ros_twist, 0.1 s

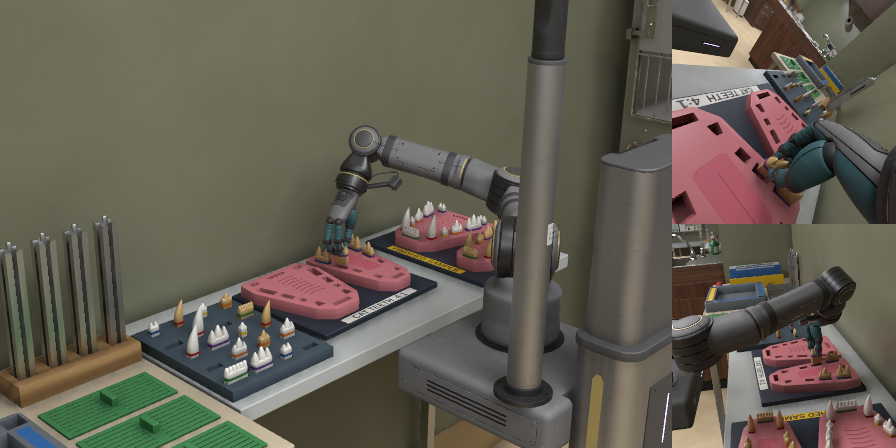R 490 3 874, 0 0 -100, -20 98 0, 9, tips 13 28 104, 18 49 105, 3 50 105. Base. Camera -822 1307 1605, 67 -66 -34, -70 -71 0

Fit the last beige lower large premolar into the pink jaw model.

twist: {linear: {x: -0.001, y: 0.002, z: -0.012}, angular: {x: 0.00, y: 0.00, z: 0.00}}
gripper: {position: 0.000}
thumb: {thumb_x: 0.000, thumb_y: 0.000, thumb_z: 0.000}
index: {index_x: 0.000, index_y: 0.000, index_z: 0.000}
middle: {middle_x: 0.000, middle_y: 0.000, middle_z: 0.000}
cmd_vel: {linear: {x: 0.000, y: 0.000}, angular: {z: 0.00}}
